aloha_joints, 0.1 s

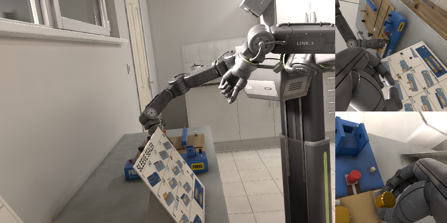R joints 68 49 -91 81 117 -62 -85, 488 -204 84, 0 -1 -100, -22 97 -1, 20, tips 12 23 105, 21 55 106, 5 55 105, -8 34 55, -18 33 50. L joints 123 76 -111 113 122 -64 -92, 472 270 367, 57 -2 -82, 34 92 21, 0, tips 15 -31 91, 16 -48 92, 6 -37 62, -8 -34 56, -18 -33 50. Torso joints 792. Base. Camera 1009 1032 535, -40 -90 -18, -90 42 -13
[2.154, 1.331, -1.943, 1.967, 2.126, -1.121, -1.611, 0.00, 0.015, -0.031, 0.091, 0.016, -0.048, 0.092, 0.006, -0.037, 0.062, -0.008, -0.034, 0.056, -0.018, -0.033, 0.050, 1.184, 0.858, -1.587, 1.412, 2.039, -1.076, -1.490, 0.24, 0.012, 0.023, 0.105, 0.021, 0.055, 0.106, 0.005, 0.055, 0.105, -0.008, 0.034, 0.055, -0.018, 0.033, 0.050, 0.792, 0.000, 0.000, 0.000]

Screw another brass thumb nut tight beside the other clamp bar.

[2.154, 1.329, -1.942, 1.963, 2.129, -1.123, -1.612, 0.00, 0.015, -0.031, 0.091, 0.016, -0.048, 0.092, 0.006, -0.037, 0.063, -0.009, -0.034, 0.056, -0.018, -0.033, 0.050, 1.219, 0.999, -1.694, 1.654, 1.842, -0.666, -0.865, 0.03, 0.013, 0.036, 0.101, 0.019, 0.049, 0.104, 0.005, 0.051, 0.103, -0.008, 0.034, 0.053, -0.018, 0.033, 0.048, 0.791, 0.000, 0.000, 0.001]
